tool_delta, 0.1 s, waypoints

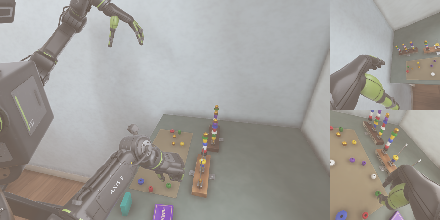R -7 489 454, -7 98 16, 92 1 40, 11, tips 15 28 124, 15 65 125, 6 44 74, -10 40 66, -21 39 60. L -153 105 758, 0 100 0, -97 0 -24, 96, tips 15 12 123, 21 -106 124, 4 -106 125, -13 -107 122, -28 -104 102. Base. Camera 544, -2 47 88, 100 4 0

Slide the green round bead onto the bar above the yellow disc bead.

R499500508500500500501t500501500i500500500m499500500r500500500l500500499 L500500500500500500500 B500500500
